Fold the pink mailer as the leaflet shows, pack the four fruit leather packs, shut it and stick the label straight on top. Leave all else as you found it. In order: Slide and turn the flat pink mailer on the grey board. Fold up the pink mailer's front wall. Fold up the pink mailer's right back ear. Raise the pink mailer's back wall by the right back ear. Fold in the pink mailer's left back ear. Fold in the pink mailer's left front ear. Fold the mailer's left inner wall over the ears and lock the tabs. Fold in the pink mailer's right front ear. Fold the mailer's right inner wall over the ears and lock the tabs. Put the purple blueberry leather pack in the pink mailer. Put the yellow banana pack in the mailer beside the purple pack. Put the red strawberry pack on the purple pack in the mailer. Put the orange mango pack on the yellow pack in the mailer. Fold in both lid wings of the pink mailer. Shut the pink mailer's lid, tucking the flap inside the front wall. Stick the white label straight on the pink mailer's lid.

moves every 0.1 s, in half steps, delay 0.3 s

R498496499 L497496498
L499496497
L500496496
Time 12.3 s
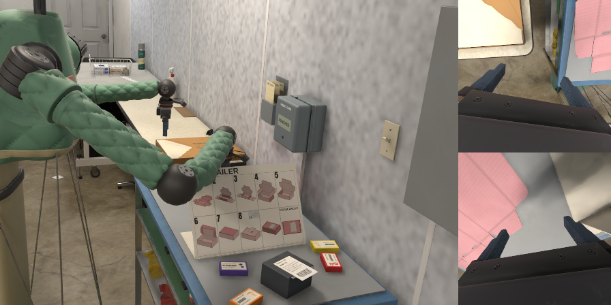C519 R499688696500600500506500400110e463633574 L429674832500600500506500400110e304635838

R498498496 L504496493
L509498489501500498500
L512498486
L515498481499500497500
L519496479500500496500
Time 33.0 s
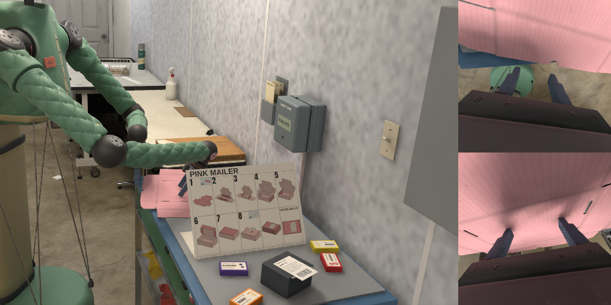C519 R455714748450586496509500400090e397641661 L408715757505599490509490401051e378667885

R496512499 L511496499503496470500
L508492500504496461500
L508484500504496461500
L510472501504496466500
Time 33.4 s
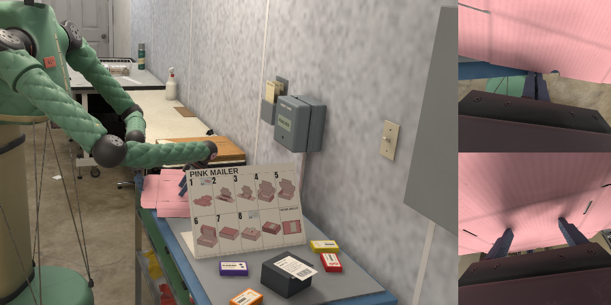C519 R455714748450587496508500400090e397641661 L411718757519598491510490401000e377668885

R490512497500500500500 L515462500502496471500e510496495
L525454501500498492500e524486497
L535448502499500510500e534478498
L549454503498502514500e539474497
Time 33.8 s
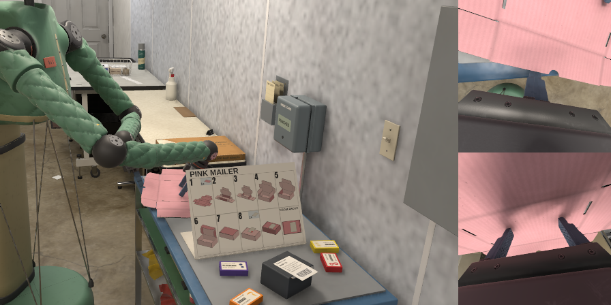C519 R456714748450587496508500400090e397641661 L413713758542590494510489401000e376668885

L560468504500502508500e536476499
L568480504501500496500e530480497
L570494505503498482500e520486496
L567514506504496474500e509494497
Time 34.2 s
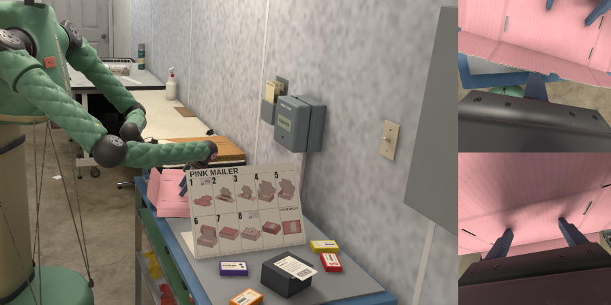C519 R456714748450587496508500400090e397641661 L421705759536593493510489401000e381665885

L557530505501496475500e501502496
L545538503e501504496
L530536503501500498500
L518526501501502502500
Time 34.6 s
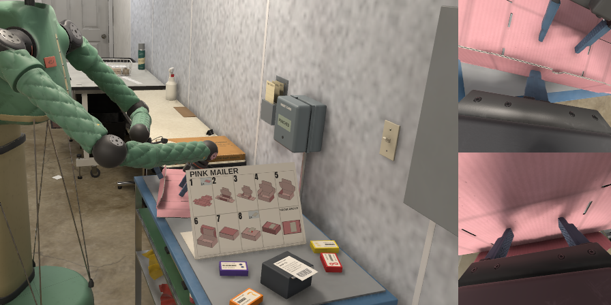C519 R456714748451587496508500400090e397641661 L437707760549587496510489401000e385662885

hold
L512520502
hold
hold
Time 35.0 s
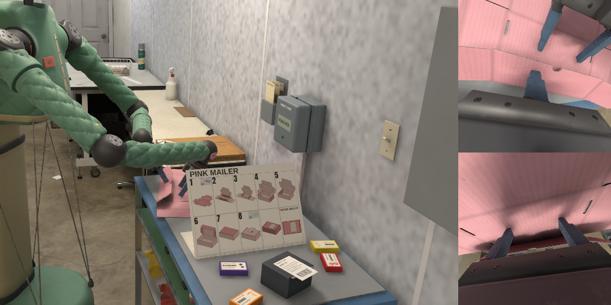C519 R455714748451587496508500400090e397641661 L439710760550586495509489401000e385662885

hold
hold
hold
R494512498500500500460 L504508501499500502540
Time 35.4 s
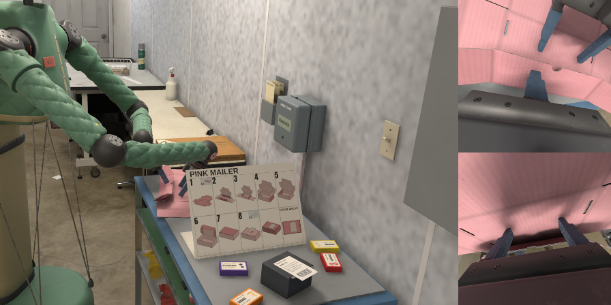C519 R455714748450587496508500400090e397641661 L440710760550587496509489401000e385662885

R494512498500500500460 L485486502500502506540
R492512498500500500460 L466458502501506511540
R492512498500500500460e501498504 L461432503507506517540e526480496
R492506498501500498460 L473422500514504523530e545478476
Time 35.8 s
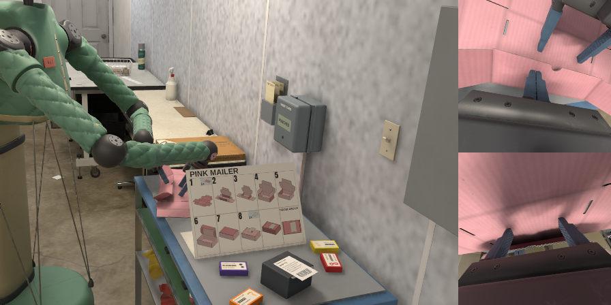C519 R455714748450587496508500400078e397641662 L439709760548588495509489401024e385662885

R499474489499502496460 L511442499514502529500e550478467
R507442477500504492468 L544478501509502532500e543482469
R525446453501504484500 L552518501504500526500e526490477
R536478431501504477500 L542554500501500517500e507502483
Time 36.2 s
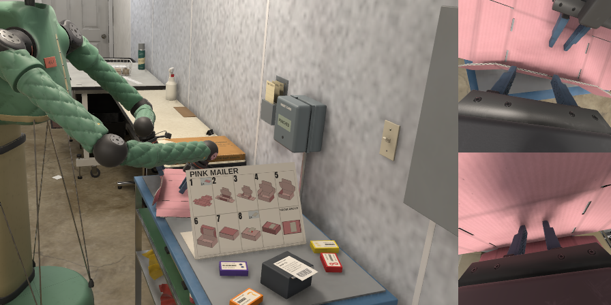C519 R456713748451587496508500400011e397639660 L436697761533594500507498400070e392658883

R538498424501504475500 L527570500499500510500e496512484
R541502421502504473500 L523574501498500506500e494516486
R541504422502504473500 L510562501499500504500e494514486
R541504422500504473500 L502542501
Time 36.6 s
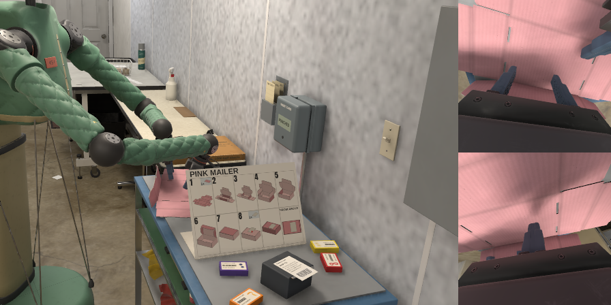C519 R463706734464593498504499400000e394634647 L446706761519598501507500400070e394658880

R541504421500506473500 L498522499
R541504421501504475500
R541504421501504475500
R539502426501504475500
